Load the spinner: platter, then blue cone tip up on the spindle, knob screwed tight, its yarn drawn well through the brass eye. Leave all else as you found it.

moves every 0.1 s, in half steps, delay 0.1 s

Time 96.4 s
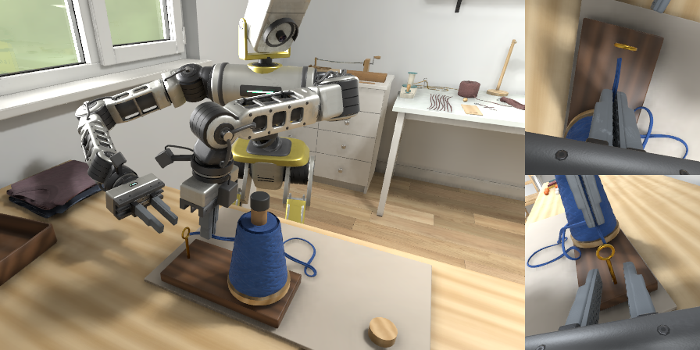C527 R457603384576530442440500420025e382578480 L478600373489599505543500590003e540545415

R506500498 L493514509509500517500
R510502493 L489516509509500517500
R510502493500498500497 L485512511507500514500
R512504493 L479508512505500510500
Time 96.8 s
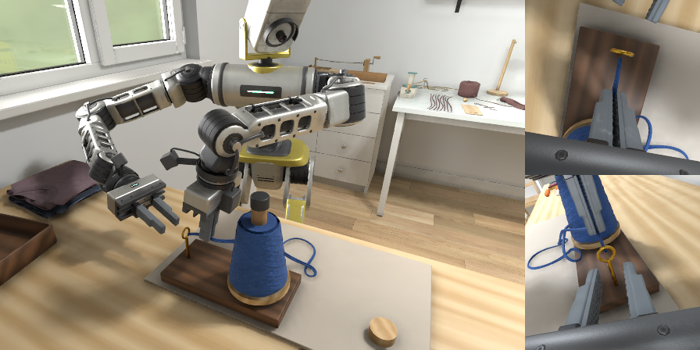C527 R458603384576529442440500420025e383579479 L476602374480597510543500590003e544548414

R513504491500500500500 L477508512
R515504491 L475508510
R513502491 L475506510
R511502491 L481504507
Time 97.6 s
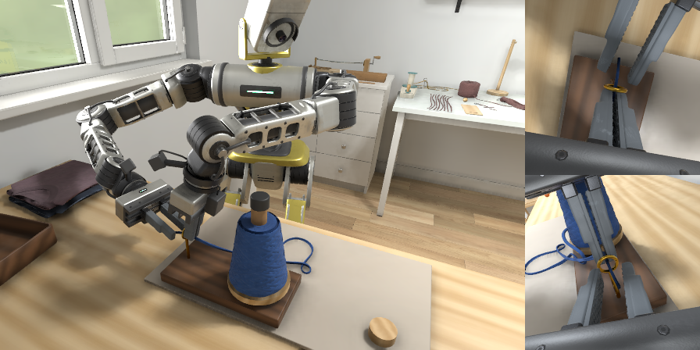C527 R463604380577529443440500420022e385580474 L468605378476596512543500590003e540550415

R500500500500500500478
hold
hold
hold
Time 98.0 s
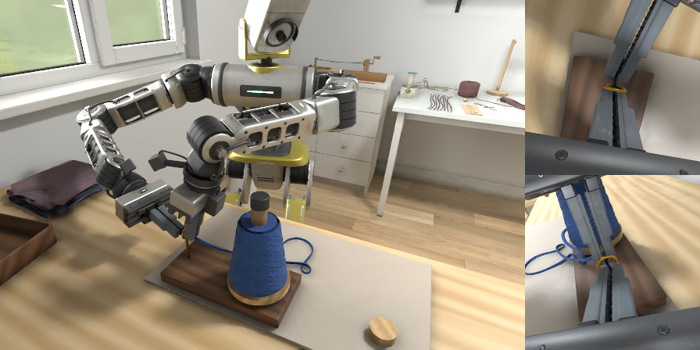C527 R463604380577529443440500420003e385580474 L468605378476596512543500590003e540550414

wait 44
L500500500500500500517
hold
hold
hold
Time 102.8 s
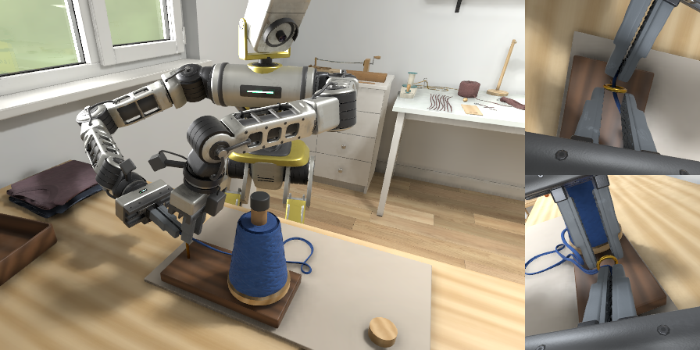C527 R463604380577529443440500420003e385580474 L468605378476596512543500590020e540550414

R498500502 L500498500
R481500509500500502500e491490513 L504484498
R457502521502498504500e482484529 L510466495500500498500
R437502539509496511500 L516440501495500492500
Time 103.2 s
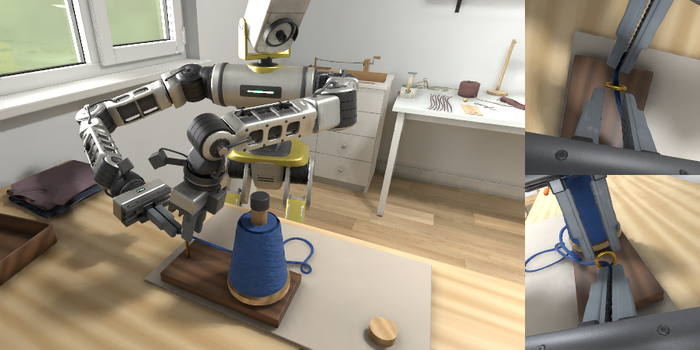C527 R458604382576531443440500420003e383578477 L469601378476596512543500590020e540548415

R424504556516492521500 L521420508493500488500e507444508
R423504570520490529500 L530418520495500488500e521440508
R428504580520490531500 L538430527497500490503e539448507
R432506587520490531500 L549446532498500494500e558454504
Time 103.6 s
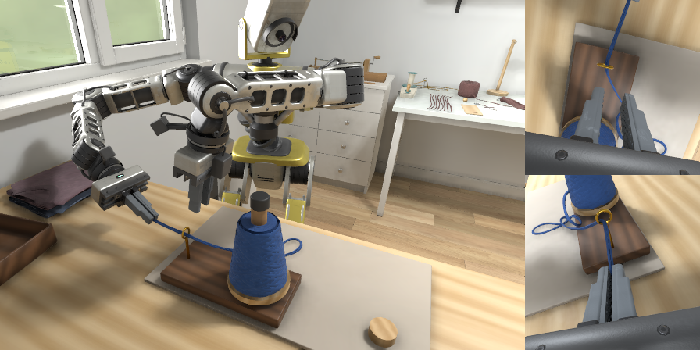C527 R442605397572551453445500416003e377568490 L475585381484598508543500590023e545537416

R437510593520490531500 L557456534498500496500e570464503
R437520593518490531500 L565468531500500496500
R437530591518490531500 L570476525500500496500
R434536587518488531500 L574482519
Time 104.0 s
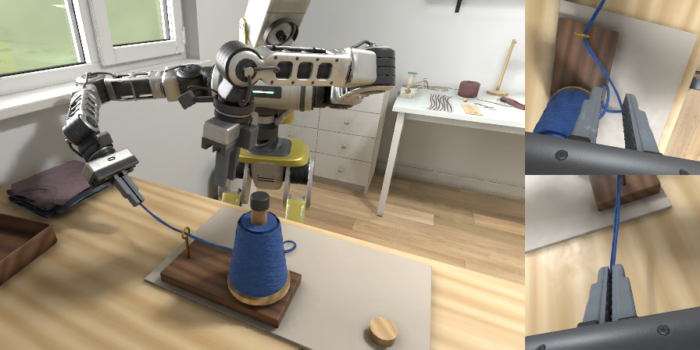C527 R429609416561571466451500413003e375561504 L489577388487599506543500590023e560531417

R434540585518488531500 L575486516500500498500
R435542575516490529500 L571486515500500496500
R437538563514492527500 L561484513e553488516
R445530546510494523500 L547484513
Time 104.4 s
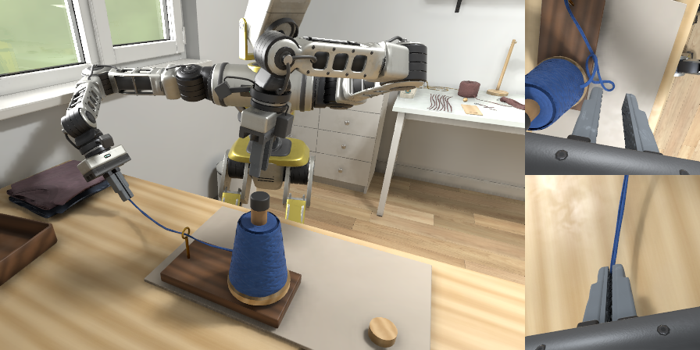C527 R416616431548585477457500410003e375558512 L502574391488599505543500590023e572529418

R458522529507494518522 L533484510
R477512514 L516490505500500498500
R490504505
L500500500
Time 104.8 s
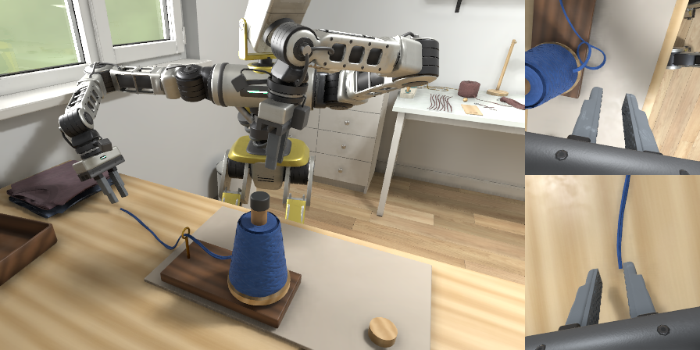C527 R409620437540590483460500408025e376557516 L508572392489599505543500590023e579528421

hold
hold
hold
hold
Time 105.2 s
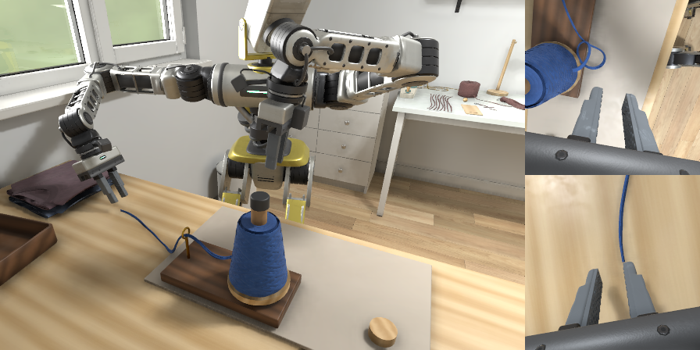C527 R409620437540590483460500408025e376557516 L508572392489599505543500590023e579528421

hold
R496482500500500502506 L500500500500500500508
R490458503500502502524 L500500500500500500523
R488436505
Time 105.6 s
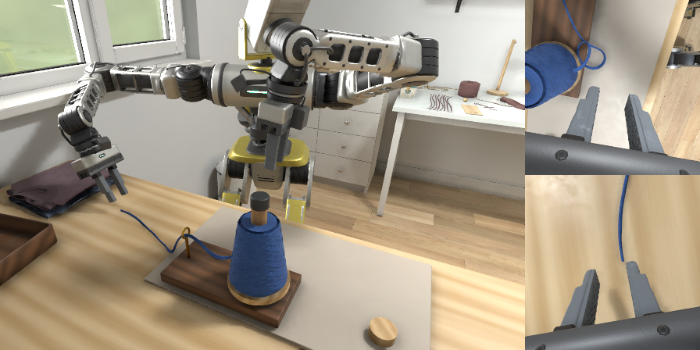C527 R408618437539590483460500409045e376557516 L508572392489599505543500590043e578528421

R488424505500500500515 L500498500500500500510
R492426503
R496434500502500500506 L500500500500502500504
R500452500
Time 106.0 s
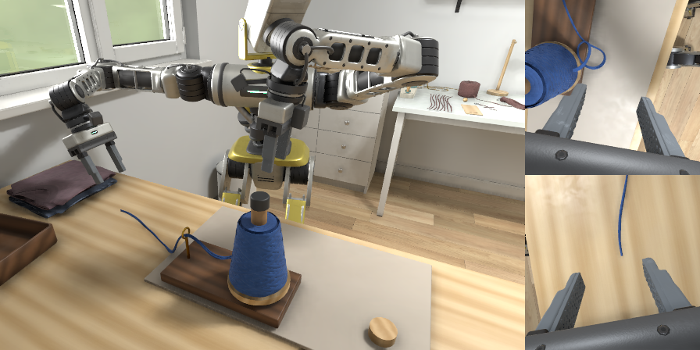C527 R406602438539590482459500409070e376555519 L508572392489599505543500590060e578528421

R500466500 L500500500500500500500
R500484500
R500494500
R500500500
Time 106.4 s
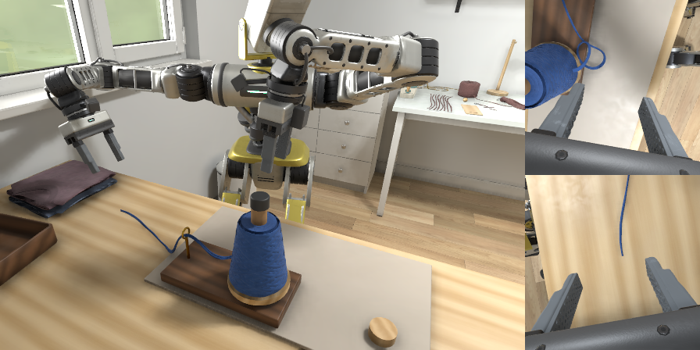C527 R406596437539591483459500409070e376555518 L508572392489599505543500590060e578528421

hold
hold
hold
hold
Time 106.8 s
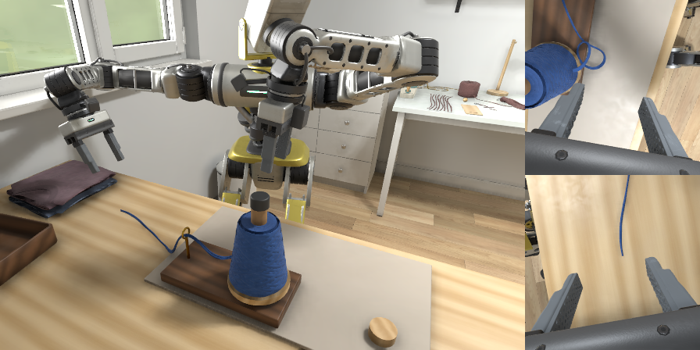C527 R406596437539591483459500409070e376555518 L508572392489599505543500590060e578528421

hold
hold
hold
hold
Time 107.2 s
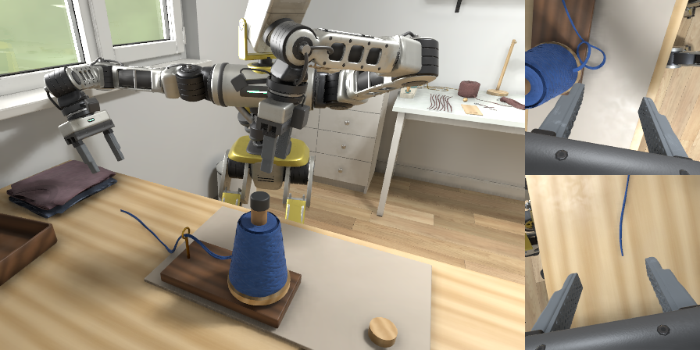C527 R406596437539591483459500409070e376555518 L508572392489599505543500590060e578528421

done
